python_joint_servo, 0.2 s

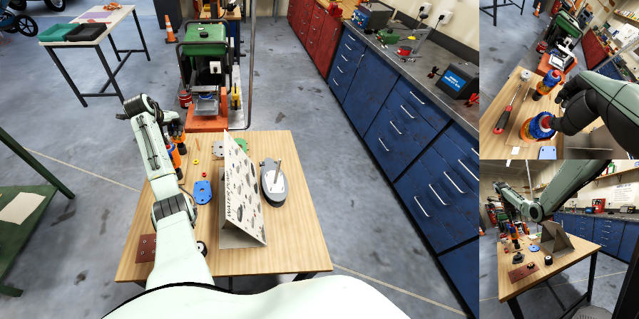R joints 17 47 73 -20 -89 32, 775 -273 1060, 0 2 -100, 59 -81 -1, 35, tips 20 30 148, 27 84 150, 5 84 150, -16 85 146. Torso joints 686. Base. Head -42 49. Camera 85 -51 1664, 49 -44 -75, -67 -74 0
arm.servo_j([0.301, 0.823, 1.270, -0.355, -1.561, 0.553])
arm.gripper.move(0.035)
arm.move_thumb(0.020, 0.030, 0.148)
arm.move_index(0.027, 0.084, 0.150)
arm.move_middle(0.005, 0.084, 0.150)
arm.move_ring(-0.016, 0.085, 0.146)
torso.move(0.686)
base.move(0.000, 0.000, 0.000)
head.move(-0.735, 0.849)

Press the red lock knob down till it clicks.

arm.servo_j([0.295, 0.822, 1.327, -0.375, -1.603, 0.533])
arm.gripper.move(0.060)
arm.move_thumb(0.019, 0.011, 0.149)
arm.move_index(0.027, 0.094, 0.150)
arm.move_middle(0.005, 0.095, 0.150)
arm.move_ring(-0.016, 0.095, 0.146)
